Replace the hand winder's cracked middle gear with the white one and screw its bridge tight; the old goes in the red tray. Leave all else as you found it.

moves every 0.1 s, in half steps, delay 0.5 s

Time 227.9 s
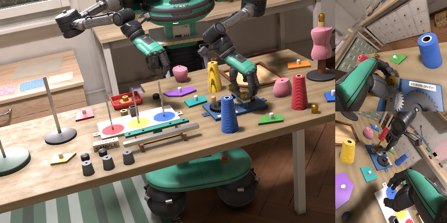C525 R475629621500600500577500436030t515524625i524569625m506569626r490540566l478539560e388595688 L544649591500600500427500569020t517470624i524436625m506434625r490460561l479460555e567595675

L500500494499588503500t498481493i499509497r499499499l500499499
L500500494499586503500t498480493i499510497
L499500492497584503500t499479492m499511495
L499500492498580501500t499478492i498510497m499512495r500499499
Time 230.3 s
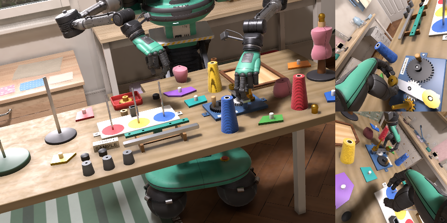C525 R475629621500600500577500436030t515524625i524569625m506569626r490540566l478539560e388595688 L545649591500600500538500592029t517475624i524430625m506430625r490457556l478458551e590594684

L497506491504386499500r500499503l500500502e424498472
L497506491504400499500r500500502e422494478
L494506489502416499500r500500502l500500502e421494482
L493506486502426499500
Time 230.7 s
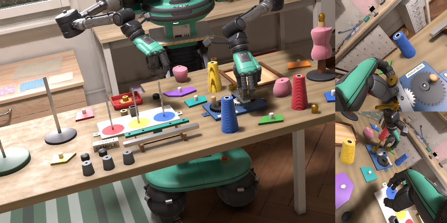C525 R475629621500600500577500436030t515524625i524569625m506569626r490540566l478539560e388595688 L545649591498600500469499595031t516476624i524429625m506430626r490460561l479460556e586593681

L493506488502450499500
hold
hold
L496508484
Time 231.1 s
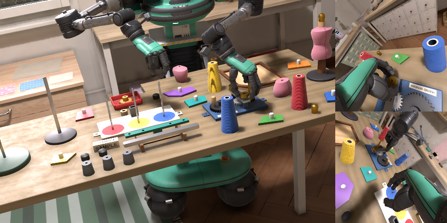C525 R475629621500600500577500436030t515524625i524569625m506569626r490540566l478539560e388595688 L545649590499600499409499541033t515477624i524429625m506429625r490460565l478460558e558593673

hold
Lt500499500i500501500m500502500
Lt500495500i500504500m500505500
hold
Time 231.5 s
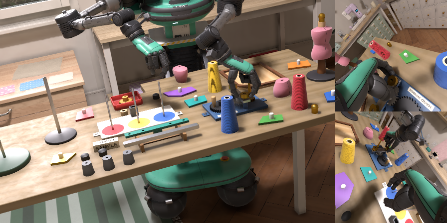C525 R474629621500600500577500436030t515524625i524569625m506569626r490540566l478539560e388595688 L544649591499600499402499520033t515477624i524429625m506429625r490460566l478460559e545592673

L495506485500502500500i500504500m500505500
L495506485500504500500i500501500m500502499
L495506487502506499500t501490498i499504499m500505498r500500498l501500499
L495506487502510499500t501482494i499508497m500509496r500500497l501500497
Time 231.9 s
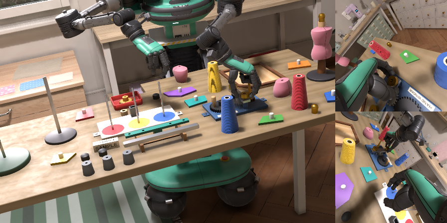C525 R475629621500600500577500436030t515524625i524569625m506569626r490540566l478539560e388595688 L545649591499600499402499520032t515477624i524430625m506430625r490460566l478460559e545592673

L496504489500536500500t502479493i499510497m500510496
L497502492500568500500i499511497m500511496r500500497
L499500496500590500500t502478492i498512497m500513495r500500497l501499498e670504527
L499502496500602500500t502475491i498513497m500514495l501499498
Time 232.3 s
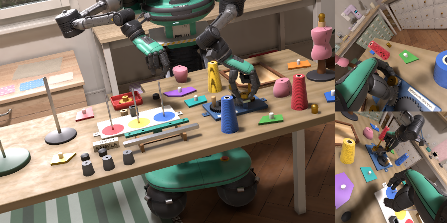C525 R475629621500600500577500436030t515524625i524569625m506569626r490540566l478539560e388595688 L545649591499600499402500522025t515473624i524433625m506433626r490460566l478460559e546592673

L499500496499610503500t502472489i498514496m500514494r500500497l500499498e649492552
L499500496499614503500l500500498
L497500497498610501500t501475491i498512496m500512495r500499497l500500498
L497500497498600501500t501480493i498510497m500510496l500499498e577492542
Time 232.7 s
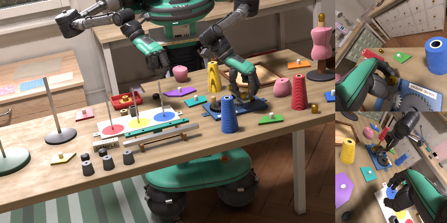C525 R475629621500600500577500436030t515524625i524569625m506569626r490540566l478539560e388595688 L544650591500600500416500554021t516470624i524434625m506435625r490460562l479460556e561594674

L497500497499592503500t500484495i498508498m500509497r500499498l500499498
L498500494499588503500t500486496i498507498m500508497r500499498
L498500494498584501500t500488496
L498500494498582501500t500488497r499499499
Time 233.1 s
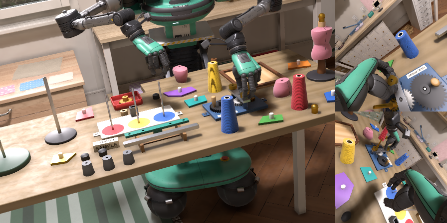C525 R475629621500600500577500436030t515524625i524569625m506569626r490540566l478539560e388595688 L545650591500600501481499598020t516470624i525435625m506435625r490460559l479459553e584593681

L497500492499578503500t500488497i499507498r499498499
L498500490499574503500t501485495i499508497m501509496
L498502488498570501500t501483495
L498502488497550499500
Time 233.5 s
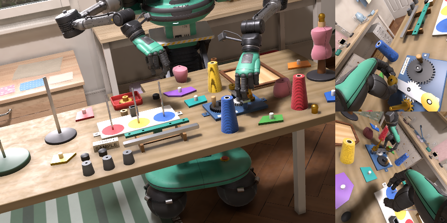C525 R475629621500600500577500436030t515524625i524569625m506569626r490540566l478539560e388595688 L545650591500600501546499589021t516470624i524434625m505434625r490459557l478458551e590594684

Lt500479493i498510497m500510496
L498500490498504501500t501475491i498512497m499512496
hold
L498500488500500500500t501476491
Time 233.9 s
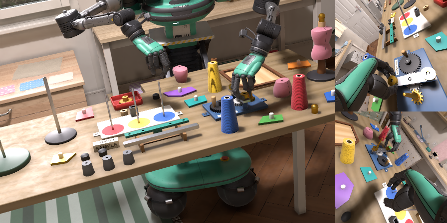C525 R475629621500600500577500436030t515524625i524569625m506569626r490540566l478539560e388595688 L545650591499600501586500550021t516471624i524434625m506435625r490457556l478458551e581596680

Lt501479493i498509497m500510496
Lt500483495i498508498m501508497
Lt500487496i498506498m501506497
L498502490500496500500t500494498i499502499m500503499
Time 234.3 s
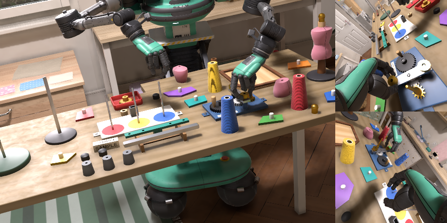C525 R475629621500600500577500436030t515524625i524569625m506569626r490540566l478539560e388595688 L545650591499600500593501536021t516471624i524435625m506435625r490457556l478458551e571594676

L498502490500488500500t500499500i501500500m499500500
L500502494501462497500t500501500i501499500m499499500e599508538
L499502496502434499500i500498500m500498500
L496504501503422501500t500501500i500498500m500497500
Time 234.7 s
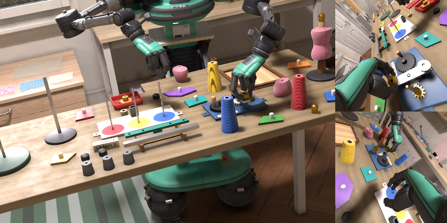C525 R475629621500600500577500436030t515524625i524569625m506569626r490540566l478539560e388595688 L545650591499600500593501536021t516471624i524435625m506435626r490457556l478458551e570594676

L496506499503418501500t500503500i500496500m500495500r500500501
L495506498503418501500i500497500m500496500r500501502l501502503
L495506498501418502500i499498500r500502506l501502506e542504527
L496502495500414500500m501499500r500501504l500501504
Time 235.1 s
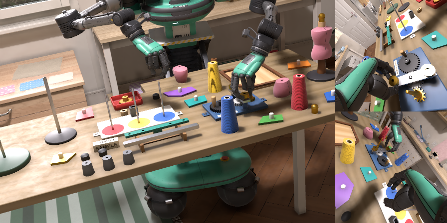C525 R475629621500600500577500436030t515524625i524569625m506569626r490540566l478539560e388595688 L545649590501600500584500554024t516474624i525433625m505435626r490457556l478458551e577595678

L498502494502408499500r500502506l500501502
L497504492502400499500r500501505l500500502
L497506492502392499500r500502503l500500503
L497506492502386499500r500500502e446500475
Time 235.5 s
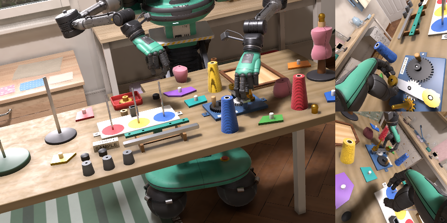C525 R475629621500600500577500436030t515524625i524569625m506569626r490540566l478539560e388595688 L545650591500600500539500592031t515476624i525430625m505430626r490458557l479460553e590593684

L497506491502386499500r500500501e428496471
L497504491504398499500l501500501e421496476
L494506489504414499500e419494483
L493506486502424499500
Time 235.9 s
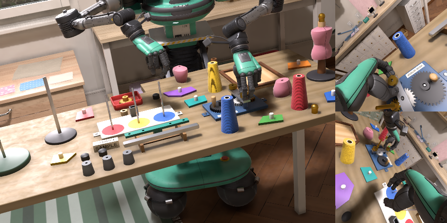C525 R475629621500600500577500436030t515524625i524569625m506569626r490540566l478539560e388595688 L545649591499600500471500596032t515477624i524430625m506429626r490460564l478461557e586595682

L493508488502448499500
L492508490502478499500
L495506487
hold
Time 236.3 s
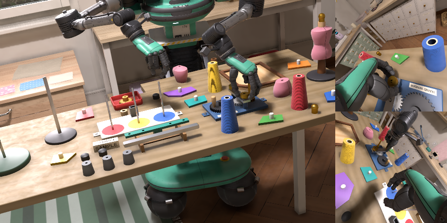C525 R475629621500600500577500436030t515524625i524569625m506569626r490540566l478539560e388595688 L545649590499600499412499548032t515477624i524430625m506429626r490460566l478460559e565595675

hold
hold
Lt500496500i500503500m500505500
L493504486500502500500t500495500i500504500m500506500
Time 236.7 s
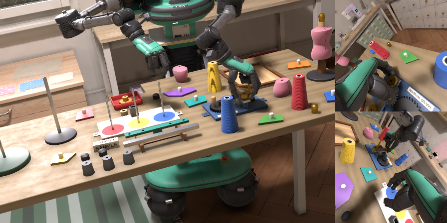C525 R474629621500600500577500436030t515524625i524569625m506569626r490540566l478539560e388595688 L544649591499600499402499519032t515477624i524430625m506429626r490460566l479461559e545592673

L493504486500504500500i500505500
L495506487502504499500t500499500i500499500m500502499
L495506487503506501500t500491497i499504499m500506497r500500499l500500499
L495506487502514499500t501481494i499508498m499510496r500500497l500500497
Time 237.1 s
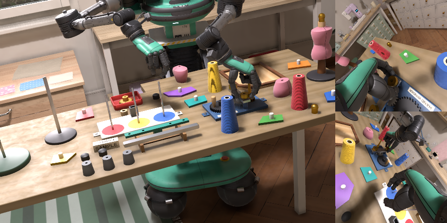C525 R475629621500600500577500436030t515524625i524569625m506569626r490540566l478539560e388595688 L545649591499600499402500520031t515476624i524430625m506430626r490460566l479461559e545592673

L497504491500542500500t502475491i498512497m499513495
L498502494500572500500t502476491i499512496r500500497
L499502496500592500500t503473490i498513496m500514494r500500497l501499498e669504532
L499502496500604500500l501499498
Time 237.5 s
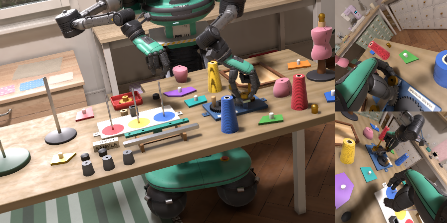C525 R475629621500600500577500436030t515524625i524569625m506569626r490540566l478539560e388595688 L544649591499600499402500522025t516473625i524432625m506433626r490460566l479461559e547593673

L499502496499612503500r500500497l501499498
L499502496499614503500t502474490m500512495r500500497l500500498e622496555
L499500496498608501500t502477491i499512496m500511495l500500498
L497500497498598501500t501479493i499511497m500510496r500499497l500500498e573488542
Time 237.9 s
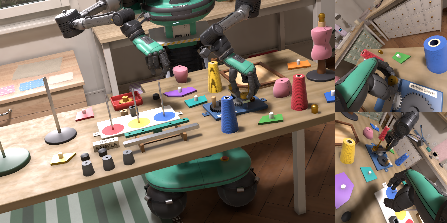C525 R475629621500600500577500436030t515524625i524569625m506569626r490540566l478539560e388595688 L544650591500600500418500557021t516470624i524434625m505435625r490460563l479460556e562595674

L496500495499592503500t501481494i499510497m500510496l500499498
L496500495499588503500t500482494
L498500494499586503500m500510496r500499499
L498500494498582501500t501482494r500498499
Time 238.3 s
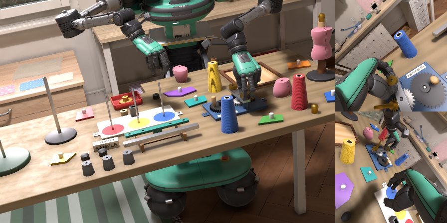C525 R475629621500600500577500436030t515524625i524569625m506569626r490540566l478539560e388595688 L545650591500600501484499599021t516470624i523434625m506435625r490460559l479459553e585595681

L497500492496578501500t501481493
L498500490498576501500t502479492i499511496m500511495
L497502486498566501500t501478492
L495502487498540501500t502474490i498515495m500514494r499499500
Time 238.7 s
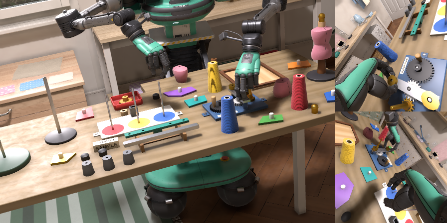C525 R475629621500600500577500436030t515524625i524569625m506569626r490540566l478539560e388595688 L545650591500600501549499587021t515470624i523433625m505434625r490459557l478459551e590595684

L496500489t501472489i498515496m500514495
Lt501471489
hold
Lt501480493i499510497m500509496
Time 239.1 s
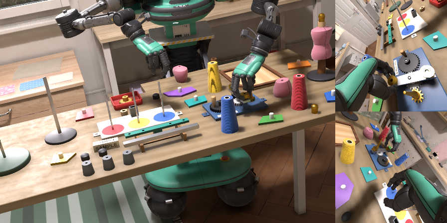C525 R475629621500600500577500436030t515524625i524569625m506569626r490540566l478539560e388595688 L545650591500600501588500547021t516470624i523434625m505435625r490457556l478458551e579596679

L498502490500494500500t500494498i500503499m500503499
L497502492500482500500t500501500i500499500m500499500
L498502494502454499500i500498500m500498500e609512543
L499502496502430499500t501500500i500497500m500498500
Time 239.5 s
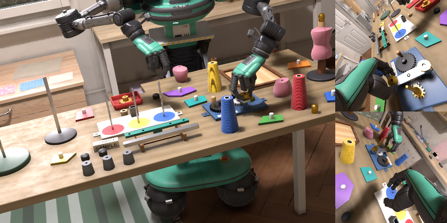C525 R475629621500600500577500436030t515524625i524569625m506569626r490540566l478539560e388595688 L545650591499600500593500537020t515471624i523435625m506436625r490457556l478458551e570594676

L498506501503420501500t501500500i500497500m500497500
L496504499501418502500t501502500i500497500m500496500
L495504498500418500500
L495506498503416501500i499500500
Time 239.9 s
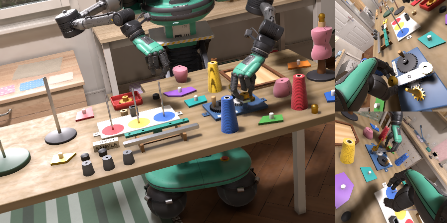C525 R475629621500600500577500436030t515524625i524569625m506569626r490540566l478539560e388595688 L545650590500600500589500546024t515474624i524434625m506435625r490457556l478458551e574595677

L496504495503412501500t500502500m500499500r500501502l500501502
L495504493502408499500i500499500r500502506l500501503
L497504492502398499500r500501504l501503504
L497504492502388499500r501503504l501501505
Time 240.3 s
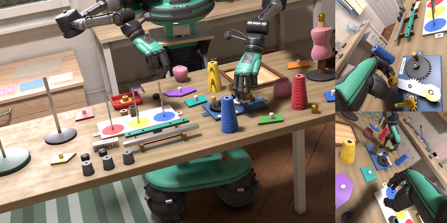C525 R475629621500600500577500436030t515524625i524569625m506569626r490540566l478539560e388595688 L545650591500600500549500587029t516475624i524431625m506431626r490457556l478458551e589595683

L497504491502386499500t499500500m501499500r500502504
L497506491502390499500
L497508491504404499500r500500502l500500502
L494508489504418499500r500499502
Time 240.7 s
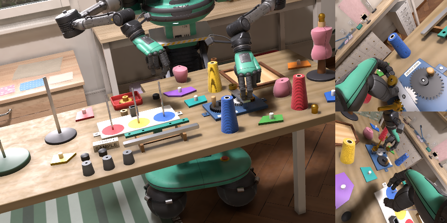C525 R475629621500600500577500436030t515524625i524569625m506569626r490540566l478539560e388595688 L544650591499600501485499599032t516477624i523430625m506430626r490459560l478460553e588593682

L493506486502430499500
L493506488502456499500
hold
hold
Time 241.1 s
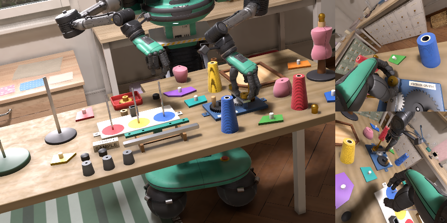C525 R475629621500600500577500436030t515524625i524569625m506569626r490540566l478539560e388595688 L544650590498600499418499557033t515477624i523429625m507429626r490461564l479460558e570594675

L495508485500500500500
hold
L495506485
hold
